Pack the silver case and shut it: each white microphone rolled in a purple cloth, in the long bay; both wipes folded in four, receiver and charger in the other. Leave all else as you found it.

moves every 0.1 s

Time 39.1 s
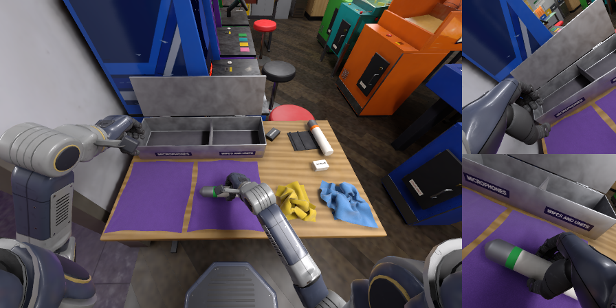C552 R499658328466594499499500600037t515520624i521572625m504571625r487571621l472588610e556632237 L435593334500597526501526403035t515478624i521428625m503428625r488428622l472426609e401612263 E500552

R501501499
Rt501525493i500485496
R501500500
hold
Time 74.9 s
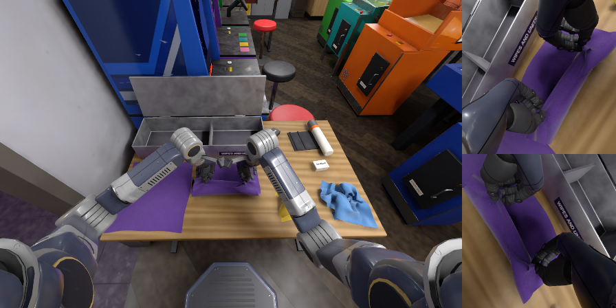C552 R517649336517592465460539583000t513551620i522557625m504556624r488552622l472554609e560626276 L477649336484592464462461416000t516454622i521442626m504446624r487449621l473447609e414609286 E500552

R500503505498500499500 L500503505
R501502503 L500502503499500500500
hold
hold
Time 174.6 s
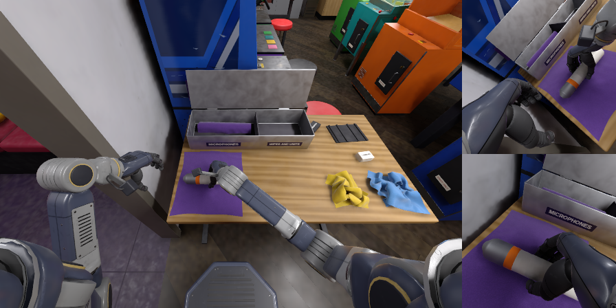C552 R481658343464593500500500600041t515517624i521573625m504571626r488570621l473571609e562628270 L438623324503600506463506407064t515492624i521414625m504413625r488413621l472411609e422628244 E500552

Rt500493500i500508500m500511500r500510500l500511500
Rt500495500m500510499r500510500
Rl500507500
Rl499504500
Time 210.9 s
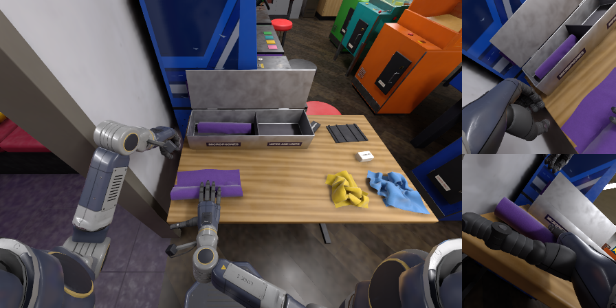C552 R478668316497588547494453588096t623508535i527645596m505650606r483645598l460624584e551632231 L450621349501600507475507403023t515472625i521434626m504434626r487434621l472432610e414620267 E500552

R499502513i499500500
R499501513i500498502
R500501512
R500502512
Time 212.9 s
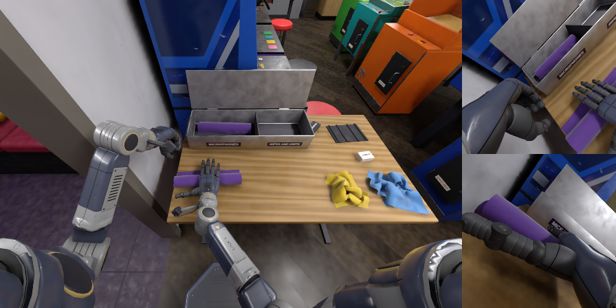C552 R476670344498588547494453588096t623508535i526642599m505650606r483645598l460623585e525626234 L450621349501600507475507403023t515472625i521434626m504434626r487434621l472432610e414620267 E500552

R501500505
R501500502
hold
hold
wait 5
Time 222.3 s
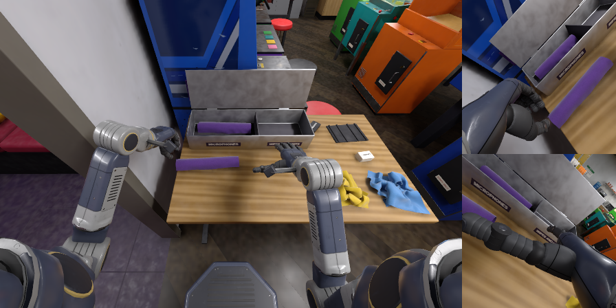C552 R548631336500600510500490600096t623507535i526640601m504649606r483645597l461623585e560633246 L450621349501600507475507403023t515472625i521434626m504434626r487434621l472432610e414620267 E500552

R512496509
R506498504499500500500
hold
hold
hold
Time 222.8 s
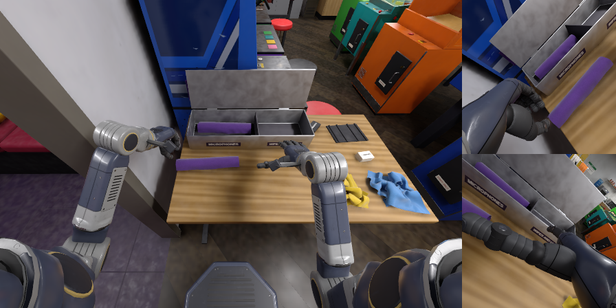C552 R550631338500600508500492600096t623507535i526640601m504649606r483645597l461623585e563632250 L450621349501600507475507403023t515472625i521434626m504434626r487434621l472432610e414620267 E500552

hold
Rt500500501
Rt496494515i499496504m500498502
Rt480483545i497486513m500488509r501495506l500499502
Rt455478565i496477518m500472516r502485514l502497504
Rt427484565i496476516m499470515r503479517l506491510
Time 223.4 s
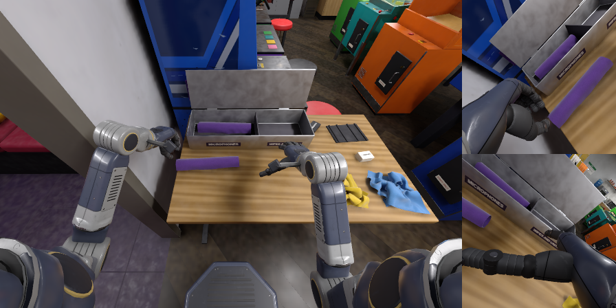C552 R550631338500600508500492600096t604490580i523627613m505636616r483639604l461622587e563632250 L450621349501600507475507403023t515472625i521434626m504434626r487434621l472432610e414620267 E500552

Rt414497544i498483510m499471510r504476515l510485514
Ri499488506r503482509l508488510
Rm500491501r502485506
Rt489502501r500490503l503496503
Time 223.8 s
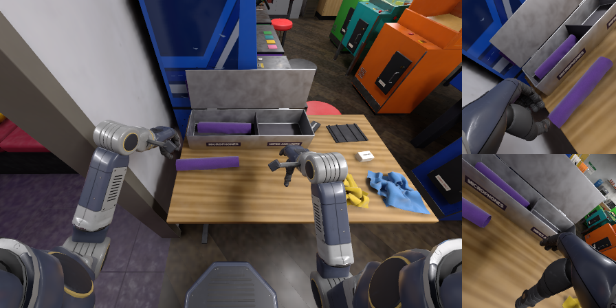C552 R550631338500600508500492600096t520487623i521607624m504607626r487612620l471606601e563632250 L450621349501600507475507403023t515472625i521434626m504434626r487434621l472432610e414620267 E500552

L501500499t500503500i500497500m500497500r500497500l500496500
L505502501500498500500t500512500i500489500m500489500r500489500l500489500
L510504504500497500500t500519500i500481500m500486500r500482500l499481500
L517508507500496500500t500522499i500478499m500482500r500483501l500482499
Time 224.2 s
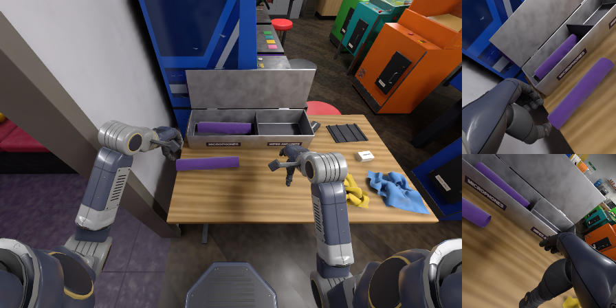C552 R550631338500600508500492600096t515488623i521606624m504606625r487607621l472605602e563632250 L452622350501600507477507403043t515482625i521424626m504425626r487424622l472421610e415620268 E500552

L521511509501494500500m500484499r500485500l501489498
L521513509501494500500t500508500m500489500r500491500l501495499
L520513509500494500500t500503500i500498500m500495500l500497499
L520514508500493500500
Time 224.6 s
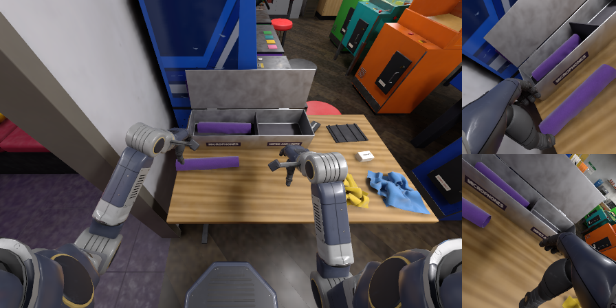C552 R550631338500600508500492600096t515487623i521606624m504606625r487607621l472605602e563632250 L461627354501600507486507401074t515498624i521409625m504409625r487409622l472408608e419621272 E500552

L519515508500493500500l500498499
L519516508501494500500
L519517509501494500500l500499500
L519518508500494500500l500501501
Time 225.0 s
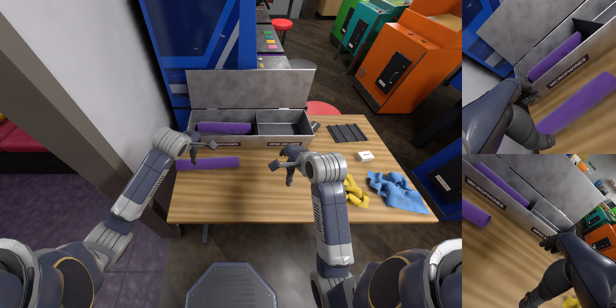C552 R550631338500600508500492600096t515487623i521606624m504606625r487607621l472605602e563632250 L469635358500600507496507400074t515498624i521409625m504409625r487408622l472406607e424622275 E500552

L518519508500494500500l500501500e507498509
L515520507501494500500
L512520506501495500500l500499500
L507522503500497500500
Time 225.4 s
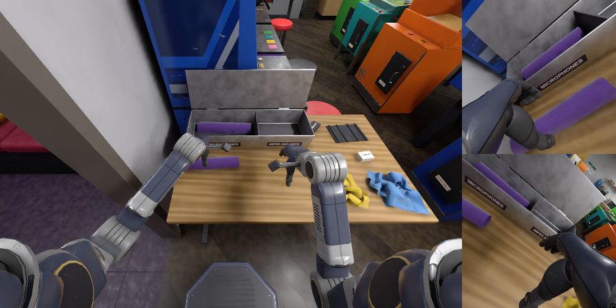C552 R550631338500600508500492600096t515487623i521606624m504606625r487607621l472605602e563632250 L476644362499600507505507400074t515498624i521409625m504409625r487408622l472407608e427622277 E500552

R500499499 L502523502500498500500
L500522500
L500520500
L500516499
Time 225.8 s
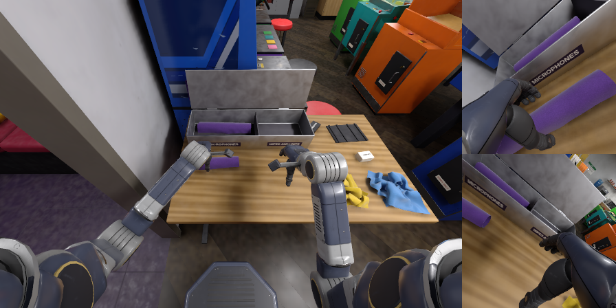C552 R550631338500600508500492600096t515487623i521606624m504606625r487607621l472605602e563632250 L477654363499600507507507400074t515498624i521409625m504409625r487408622l472407608e429624274 E500552

L500511499
hold
L499501499
hold
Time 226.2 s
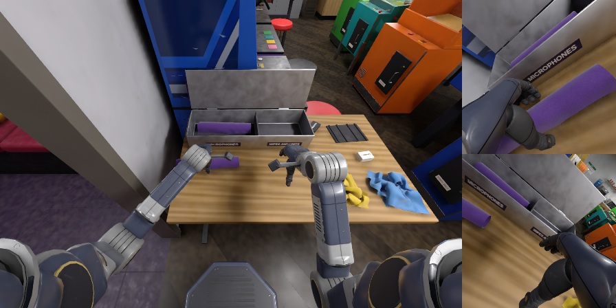C552 R550631338500600508500492600096t515487623i521606624m504606625r487607621l472605602e563632250 L477657363499600507507507400074t515498624i521409625m504409625r487408622l472407608e430624273 E500552

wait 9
Lt500498500i500502500m500502500r500501500
Lt500494500i500506500m500505500r500504500l500503501
hold
Lt500495500i500505500m500505500r500504500l500505501
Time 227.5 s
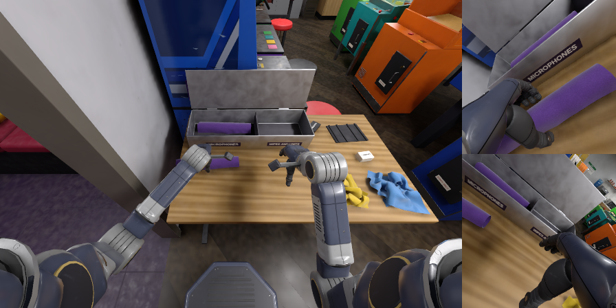C552 R550631338500600508500492600096t515487623i521606624m504606625r487607621l472605602e563632250 L477657363499600507507507400064t515493624i521414625m504413626r487412622l473410609e430624273 E500552

Lt500495500i500505500m500505500r500504500l500507501
Lt500495500i500505500m500505500r500505500
Lt500495500i500505500m500505500r500505500l500505500
Lt500496500i500505500m500505500r500505500l500504500
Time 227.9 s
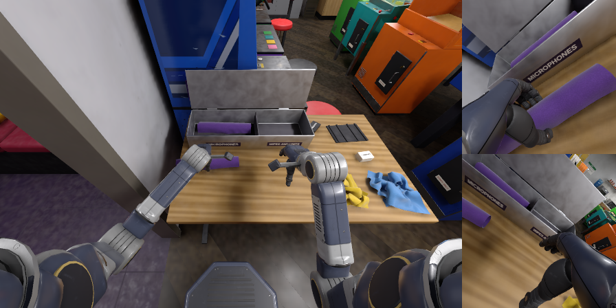C552 R550631338500600508500492600096t515487623i521606624m504606625r487607621l472605602e563632250 L477657363499600507507507400052t515487624i521420625m504420626r487418622l473417609e430624273 E500552

Lt500496500i500505500m500505500r500505500l500504500
Lt500496500i500505500m500505500r500505500l500504500
Lt500496500i500505500m500505500r500505500l500504500
Lt500496500i500505500m500506500r500505500l500504500
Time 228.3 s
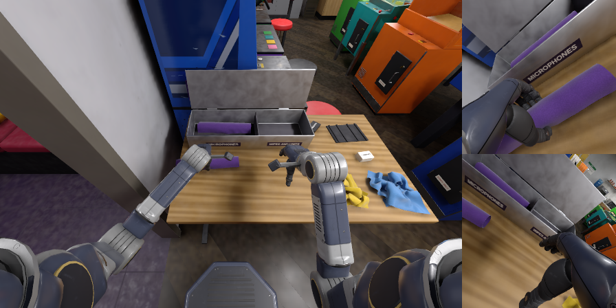C552 R550631338500600508500492600096t515487623i521606624m504606625r487607621l472605602e563632250 L477657363499600507507507400044t515484624i521425625m504425626r487424622l473423609e430624273 E500552

Li500505500m500506500r500506500l500504500
Lt500499500i500505500m500506499r500506500l500504500
Lt500499500i500506500m500507499r500506500l500504500
Li500506500m500507499r500506499l500504500
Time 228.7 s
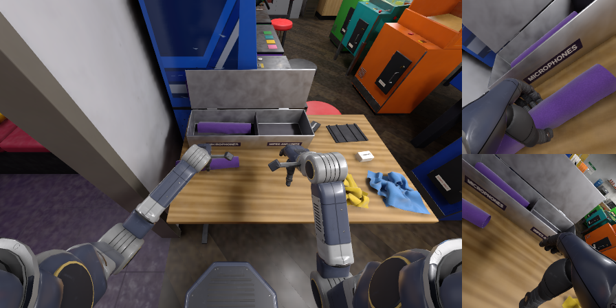C552 R550631338500600508500492600096t515487623i521606624m504606625r487607621l472605602e563632250 L476657363499600507507507400044t516488625i521429626m504429626r487430622l473428609e430624273 E500552

Lt499498500i500507500r500506499l500504500
Li500507499m500506499r500506500l500505500
Li500508499m500506499l500505500
Lt500497499i500508499m500506499r500506500l500505500
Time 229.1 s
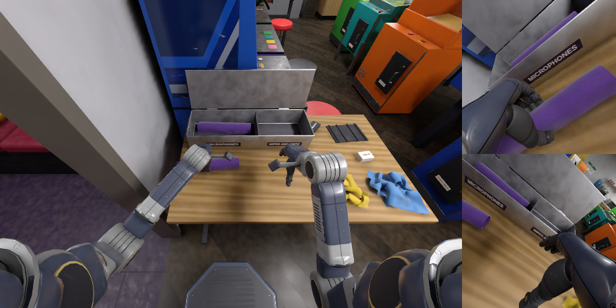C552 R550631338500600508500492600096t515487623i521606624m504606625r487607621l472605602e563632250 L476657363499600507507507400044t515492625i521433626m504433626r487434622l473433609e430624273 E500552

Li500502500m500506500r500507499l500505500
Lt500496500m500506500r500507499l500505500
Lm500506499r501507499l500505500
Lm500508499r501503499l500506500
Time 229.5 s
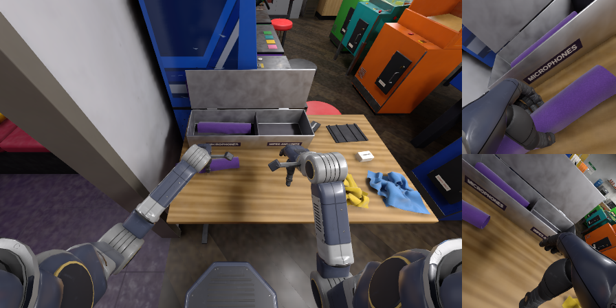C552 R550631338500600508500492600096t515487623i521606624m504606625r487607621l472605602e563632250 L477657363499600507506507400045t516495624i521435626m504437626r487438623l473440609e430624273 E500552

Lt499494500l500506500
Lt499492500i500504499m500503499r500503499l500501500
L500500499t500481499i499509498m501506497r500503499
Lt500471497i499513496m501508496r500504499
Lt501466495i499515495m501510495r501505498
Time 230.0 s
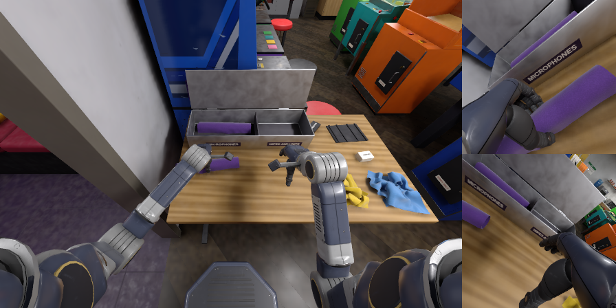C552 R550631338500600508500492600096t515487623i521606624m504606625r487607621l472605602e563632250 L477657363499600507506507400043t516495624i521436626m504437627r487439622l473442609e430624273 E500552

Lt501466495l500501500
Li499516495
Lm500511496r500504498
Lt500466495
Li500517495m501512496l500501500
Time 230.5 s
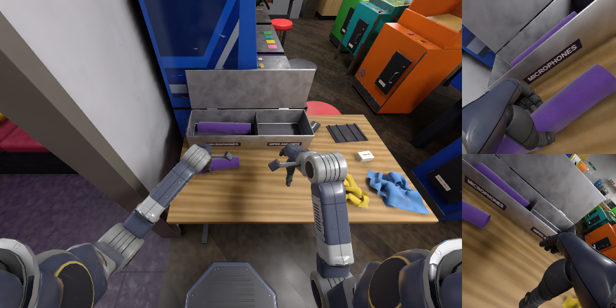C552 R550631338500600508500492600096t515487623i521606624m504606625r487607621l472605602e563632250 L477657363499600507506507400043t516494624i520436626m503437627r487438622l473443609e430624273 E500552

hold
Lt501465494i500518494r501503499
Ll499501500
Lm500513495
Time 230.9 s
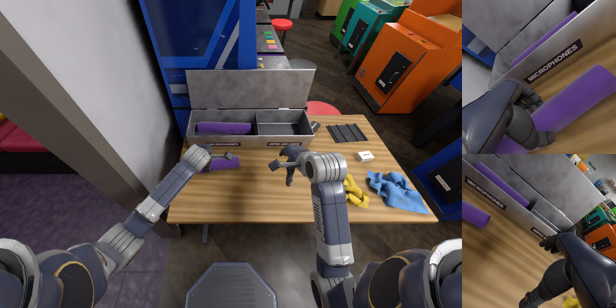C552 R550631338500600508500492600096t515487623i521606624m504606625r487607621l472605602e563632250 L476657363499600507507507400042t517494624i521436626m504437627r488438622l472444610e430624273 E500552

hold
L500498499l500501500
L500491499t500465494i499519494
L501481500m501514495
L502472500t500464494l500501500e495493513
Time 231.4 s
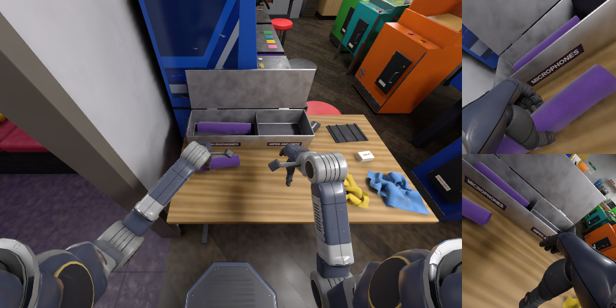C552 R550631338500600508500492600096t515487623i521606624m504606625r487607621l472605602e563632250 L477652363499600506507507400042t517493624i522436627m503437628r488438622l472445610e429624274 E500552

L503467500e495490517
L504465501500501499500i499520493m501515494l500502500e497488520
L506465505e499486524
L508466511499502500500e501482529
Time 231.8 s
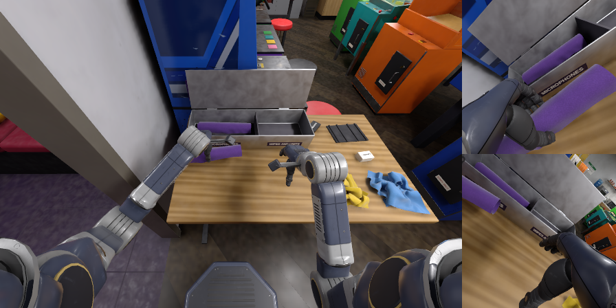C552 R550631338500600508500492600096t515487623i521606624m504606625r487607621l472605602e563632250 L479637365500600506506506400042t517494624i522436627m503437628r488439622l472446610e428619282 E500552

L510469516t500463494i498520493e504479531
L511475518499502500500
L512481520
L513486523500501500500
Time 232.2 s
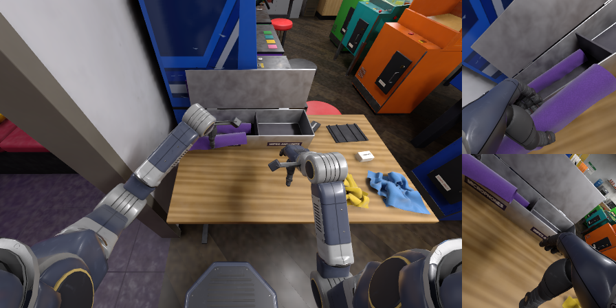C552 R550631338500600508500492600096t515487623i521606624m504606625r487607621l472605602e563632250 L484628373500600505503505400042t517494624i522436627m503437628r488439621l472446610e430610294 E500552

L514490526500502500500
L515492529
L515494531500501500500
L514495532500501500500
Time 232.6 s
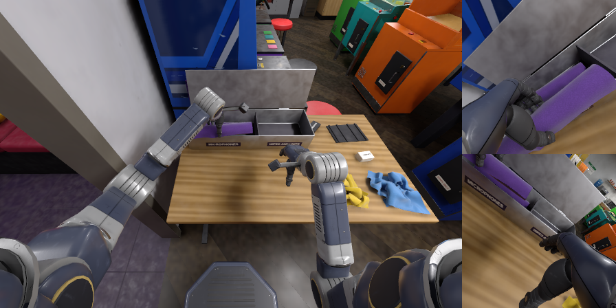C552 R550631338500600508500492600096t515487623i521606624m504606625r487607621l472605602e563632250 L490625386500600504501504400042t517494624i522436627m503437628r488439621l472447610e437602304 E500552

L511497531500501499500
L507502528
L503508524
L501514521i498521493m501515494
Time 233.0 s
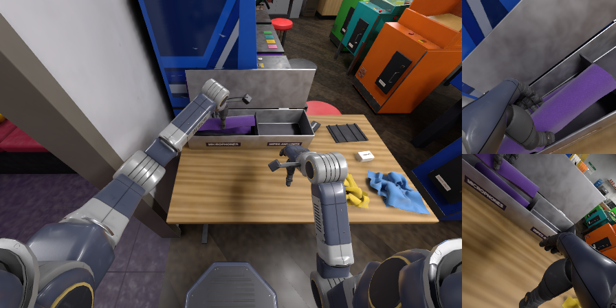C552 R550631338500600508500492600096t515487623i521606624m504606625r487607621l472605602e563632250 L493627398500600503500503400042t516494624i522436627m503437628r488439621l472447610e444595309 E500552

L501516517
L500514511
L499509507
Ll500501500
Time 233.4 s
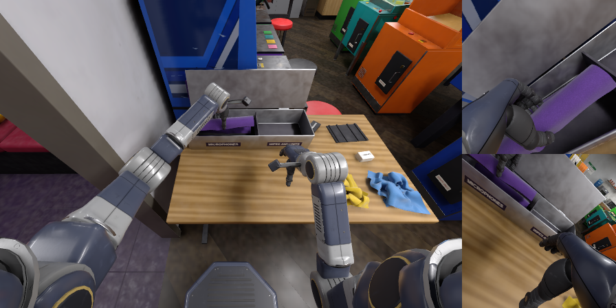C552 R550631338500600508500492600096t515487623i521606624m504606625r487607621l472605602e563632250 L494633403500600503500503400042t516494624i521435627m503437628r488439621l472447610e448593310 E500552

hold
hold
hold
hold
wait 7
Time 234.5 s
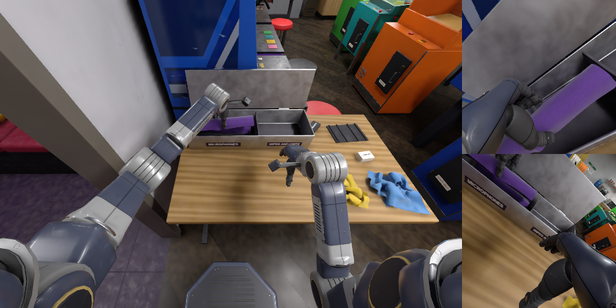C552 R550631338500600508500492600096t515487623i521606624m504606625r487607621l472605602e563632250 L494633403500600504500504400042t516494624i521436627m503437628r488440621l472447610e448593310 E500552

hold
hold
hold
hold
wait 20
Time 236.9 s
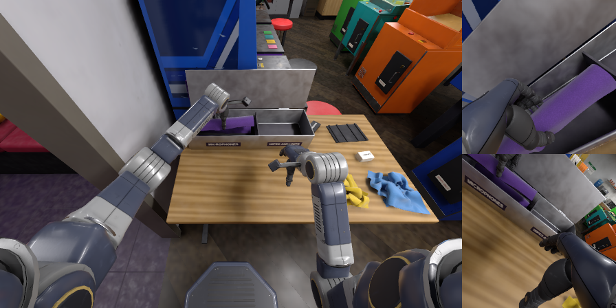C552 R550631338500600508500492600096t515487623i521606624m504606625r487607621l472605602e563632250 L494633403500600504500504400042t516494624i521436627m503437628r488439621l472447610e448593310 E500552

hold
hold
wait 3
Lt501462494i499521493
hold
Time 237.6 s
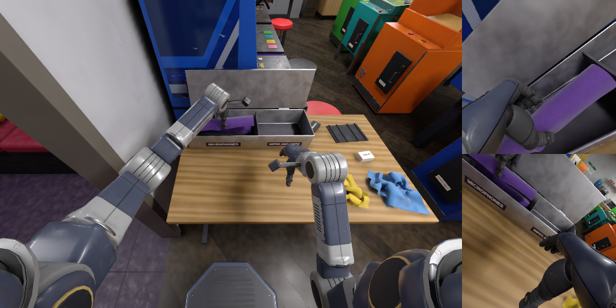C552 R550631338500600508500492600096t515487623i521606624m504606625r487607621l472605602e563632250 L494633403500600504500504400042t516494624i521436627m503437628r488440621l472447610e448593310 E500552

Lm501516494
Lt501462493
Li500522492l500501499
hold
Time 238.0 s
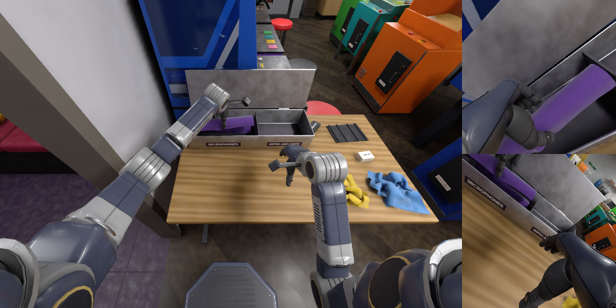C552 R550631338500600508500492600096t515487623i521606624m504606625r487607621l472605602e563632250 L494633403500600504500504400042t516494624i521436627m502437628r488440621l472448609e448593310 E500552

hold
hold
Lm502516493
hold
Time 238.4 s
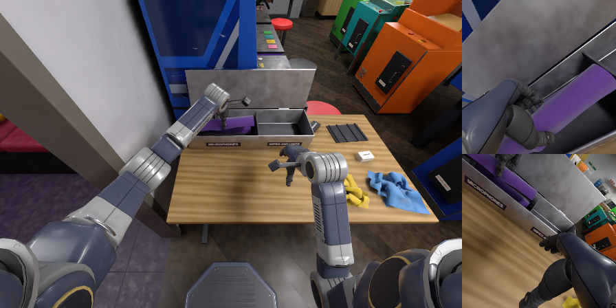C552 R550631338500600508500492600096t515487623i521606624m504606625r487607621l472605602e563632250 L494633403500600504500504400042t516494624i522436627m503437628r488439621l472448609e448593310 E500552

hold
hold
hold
hold
hold
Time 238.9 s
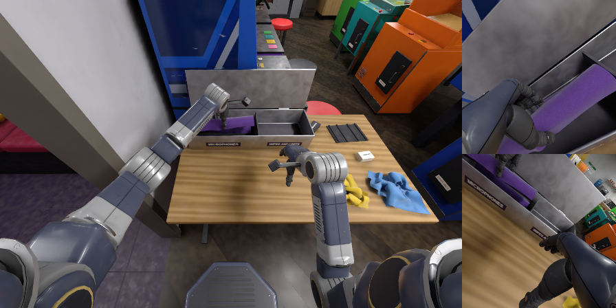C552 R550631338500600508500492600096t515487623i521606624m504606625r487607621l472605602e563632250 L494633403500600504500504400042t516494624i522437627m504437628r488439621l472448609e448593310 E500552

hold
hold
hold
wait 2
L501502500499503500500
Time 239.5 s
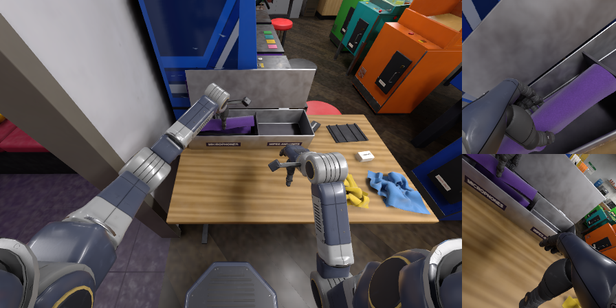C552 R550631338500600508500492600096t515487623i521606624m504606625r487607621l472605602e563632250 L494633403500600504500504400042t516494624i522437627m504437628r488439621l472448609e448593310 E500552

L501505502499505500500
L502508503499507500500
L502511503499508500500
L501513501500506500500
